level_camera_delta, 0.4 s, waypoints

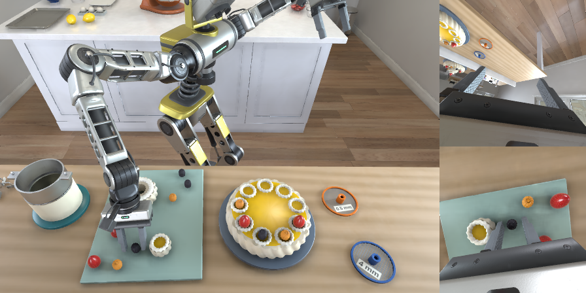R -215 656 301, 4 92 -38, -99 0 -10, 38. L 380 307 863, 35 79 -51, 83 0 56, 110. Camera 692, 1 70 72, 100 -1 0

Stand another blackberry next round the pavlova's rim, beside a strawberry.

R500502500500500500481 L500500500500500500500
